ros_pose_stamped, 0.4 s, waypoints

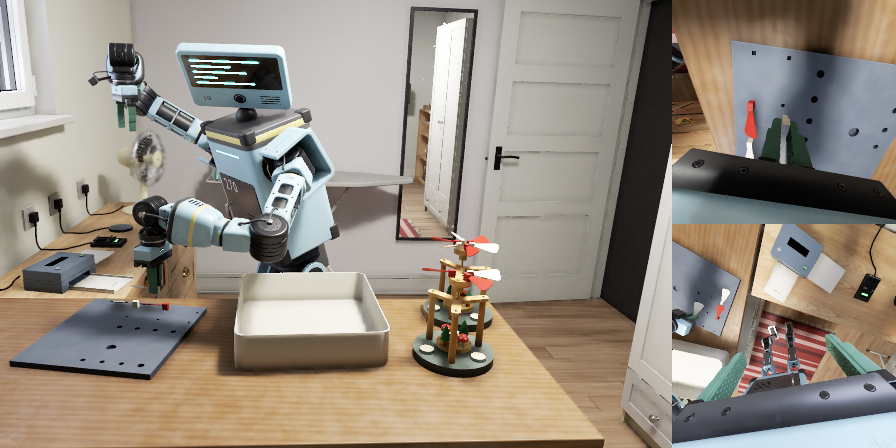R 412 -132 490, 0 0 -100, 0 -100 0, 110. L 472 273 107, 1 0 -100, 74 67 1, 10. Base. Camera 871 1632 666, -56 -78 -27, -82 58 3
right_pose: {position: {x: 0.4118, y: -0.1316, z: 0.4900}, orientation: {x: -1.000, y: -0.001, z: 0.001, w: 0.001}}
right_gripper: {position: 0.1100}
left_pose: {position: {x: 0.4723, y: 0.2730, z: 0.1071}, orientation: {x: 0.405, y: 0.914, z: 0.003, w: 0.003}}
left_gripper: {position: 0.0097}
base: {forward: 0.0000, left: 0.0000, turn_left: 0.000}

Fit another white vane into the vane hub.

right_pose: {position: {x: 0.4118, y: -0.1318, z: 0.4901}, orientation: {x: -1.000, y: -0.001, z: 0.000, w: 0.000}}
left_pose: {position: {x: 0.3711, y: 0.3676, z: 0.1361}, orientation: {x: 0.473, y: 0.881, z: 0.000, w: -0.001}}
left_gripper: {position: 0.0000}
base: {forward: -0.0001, left: 0.0000, turn_left: 0.000}
